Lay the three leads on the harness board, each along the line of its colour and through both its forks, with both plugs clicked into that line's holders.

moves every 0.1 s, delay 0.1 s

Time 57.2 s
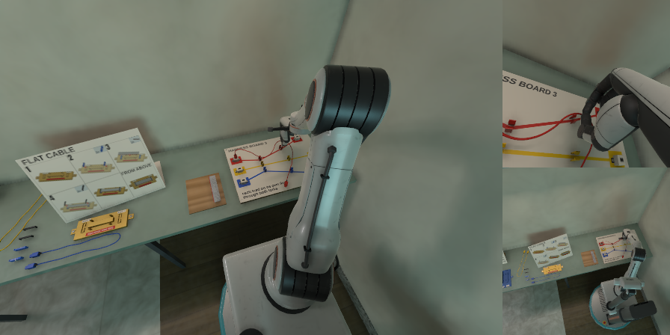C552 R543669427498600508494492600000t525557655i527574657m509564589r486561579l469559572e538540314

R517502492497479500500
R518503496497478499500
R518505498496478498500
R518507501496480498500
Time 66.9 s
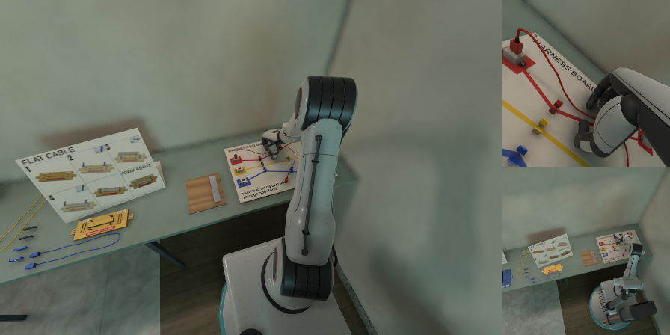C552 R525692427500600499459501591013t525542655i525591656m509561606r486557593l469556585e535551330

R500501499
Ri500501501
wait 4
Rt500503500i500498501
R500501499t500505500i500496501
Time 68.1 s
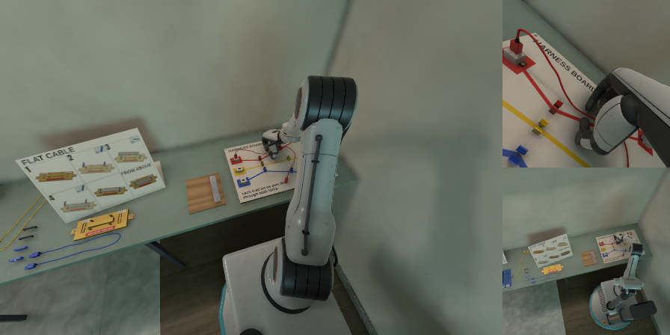C552 R525692426500600499459501591006t525547655i525586657m509561606r486557593l469556585e535551330

Rt500503500i500495500
Rt500504500i500495500
Rt500504500i500495500
Rt500504500i501495501
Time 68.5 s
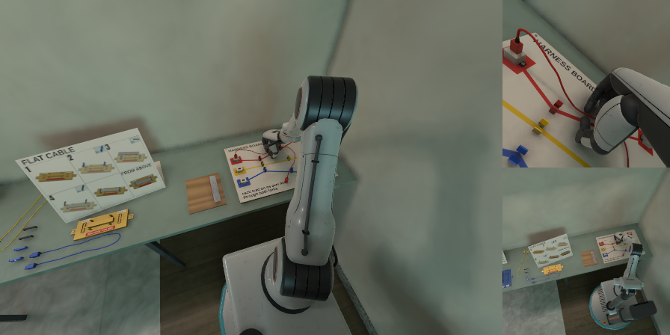C552 R525692426500600499459501591000t525550655i526580656m509561606r486557593l469556585e535551330

Rt500504500i501495501
Rt500504500i501495500
Rt499505499i500495499
Rt499505499i500495498
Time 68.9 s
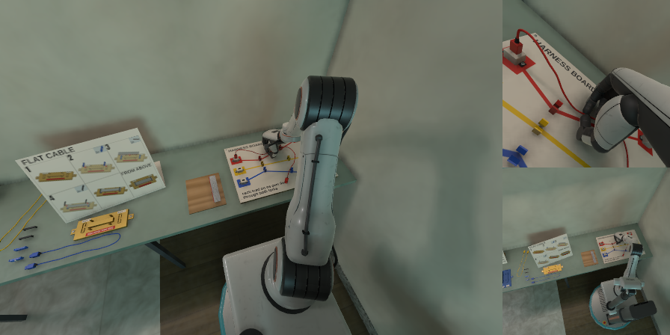C552 R525692426500600499459501591000t525554656i527575657m509561606r486557593l469556585e535551330

Rt500501499i500499499
Rt501503498i501497498m500500499l501500499
Rt501506497i501494497m500500496r500500496l501501496
R500500499t501509496i502492496m500499495
R499493496501501500500i501492496m500500495r500500496l501501496
R496487492502503500500m500500495r500500496l501501497
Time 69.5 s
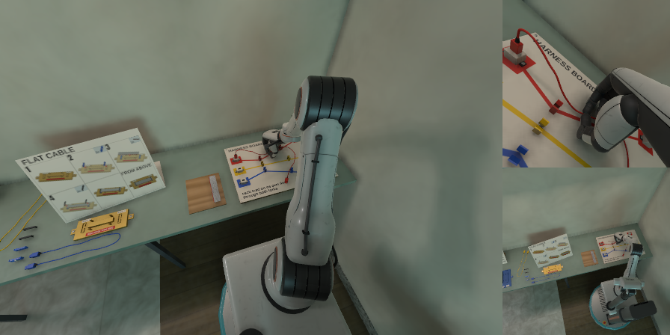C552 R525692426500600499459501591000t525556655i527573656m509561602r486557590l470556581e535551330

R492487483502504500500m500500495r500500496l501501497
R489492476500506500500m500500496r500501496l500501497
R488496474499505500500m500500496r500501496l500500497
R489499478499504500500m500500496r499501496l500500497
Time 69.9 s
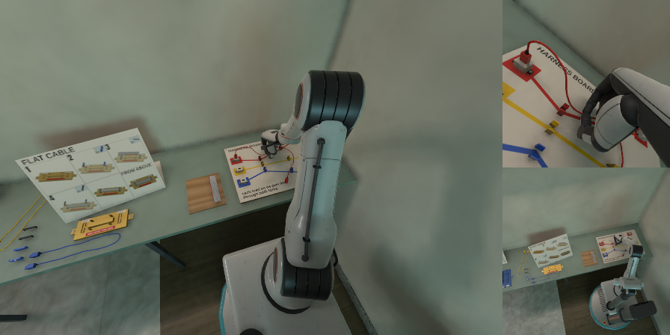C552 R522686420500600501466499594000t525556655i527573656m509561596r486557586l470558577e533545322

R494502487m500500496r499501496l500501497
R497502495m500501496l500501497
Rr500502498l500501498
Rm500502498r500502498
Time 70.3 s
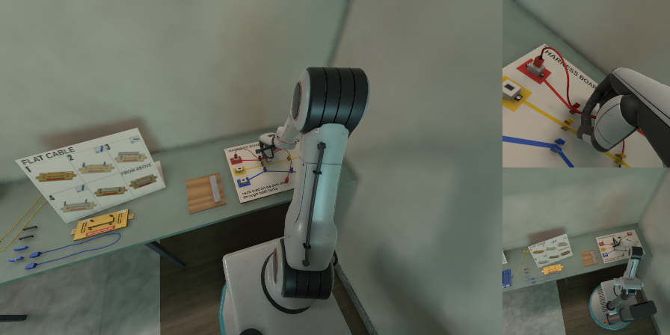C552 R519686414500600501469499595000t525556655i527573656m510562591r486558581l469559574e531542318

hold
Rr499502499
R501499500
R501495500499500500500
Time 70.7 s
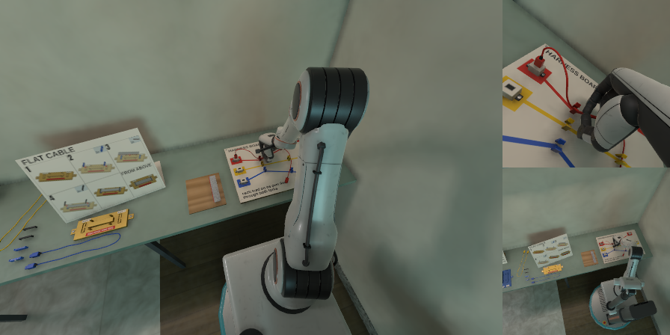C552 R519686414500600500469500595000t525556655i527573656m510564589r486560580l469559572e531542318

R500494502
R498497507
R497502507
R498505504
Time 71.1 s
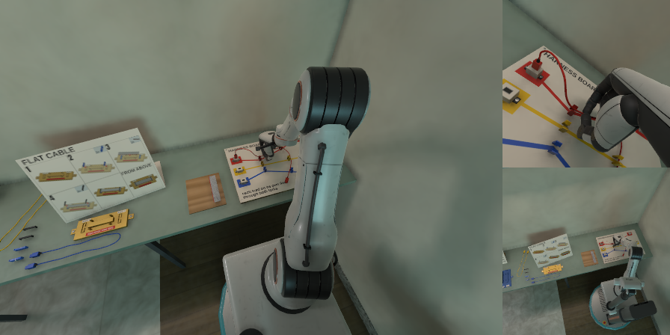C552 R519684415500600500469500595000t525556655i527573656m510564589r485561580l469559572e531542318

R499505501
hold
hold
hold
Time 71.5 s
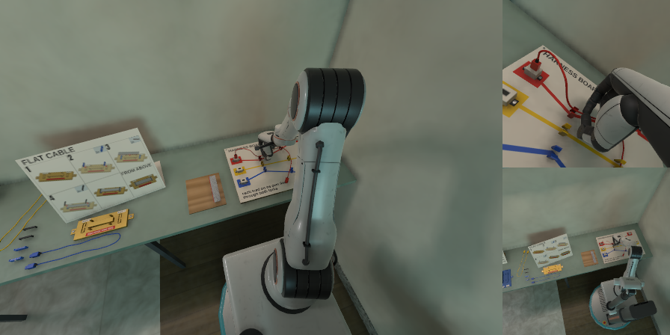C552 R518685416500600499469501595000t525556655i527573656m510564589r485561580l469559572e531543320

R500505499
R499510499501500500500
R499512499
R499511499
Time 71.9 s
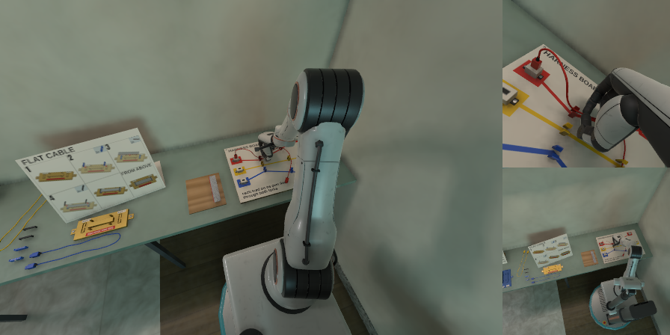C552 R518687416500600500469500595000t525556655i527573656m510564589r485561580l469559572e531544321

R499509499
R499507498
R499505497
hold
